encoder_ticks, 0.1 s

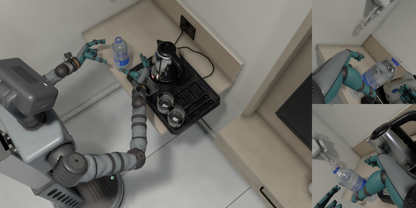R joints 48 15 -72 75 -156 2 -70, 520 160 986, -3 98 -17, 100 3 0, 96, tips 15 -12 123, 21 106 124, 4 106 125, -13 107 122, -28 104 102. L joints -24 22 14 119 0 -22 108, 454 306 967, 85 -45 -25, -47 -88 0, 96, tips 15 11 123, 24 -105 125, 6 -105 126, -10 -40 67, -21 -39 60. Torso joints 777. Camera 147 -522 2193, 25 34 -91, 80 -60 0
2599,2221,1229,2899,276,2071,1249,96,15,-12,123,21,106,124,4,106,125,-13,107,122,-28,104,102,1776,2304,2205,3407,2044,1798,3271,96,15,11,123,24,-105,125,6,-105,126,-10,-40,67,-21,-39,60,777

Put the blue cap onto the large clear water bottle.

2599,2220,1229,2899,276,2071,1249,96,15,-12,123,21,106,124,4,106,125,-13,107,122,-28,104,102,1782,2342,2198,3400,2042,1783,3253,80,15,-1,124,24,-94,125,6,-93,126,-10,-40,66,-21,-39,60,777
